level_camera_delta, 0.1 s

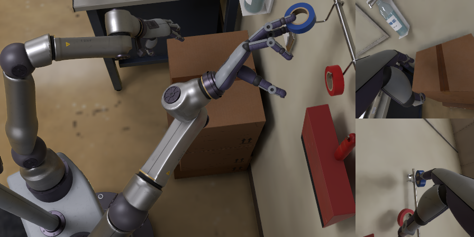R 214 835 463, 97 -8 -23, 12 -65 75, 106, tips 17 -12 136, 30 131 130, 5 152 126, -14 75 133. L -88 1269 775, 0 100 0, -84 0 -55, 95, tips 17 -18 137, 30 -129 131, 5 -130 136, -19 -129 130. Camera 2342, -2 93 38, 100 2 0

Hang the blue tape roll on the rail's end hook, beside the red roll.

R511497501500500500500t500500500i502513491m500486509r500500500 L500500500500500500501t500501500i500499499m500500500r500500500
